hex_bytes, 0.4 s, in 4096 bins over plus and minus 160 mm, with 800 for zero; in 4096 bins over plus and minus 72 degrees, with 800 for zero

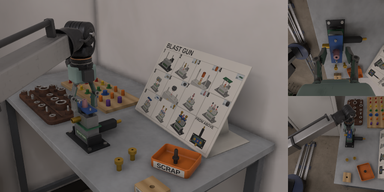R -186 396 902, 0 100 0, 79 0 61, 56. Camera 522, 0 37 93, 100 -1 0

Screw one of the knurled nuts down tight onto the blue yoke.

70084B60F7FD8036A4988
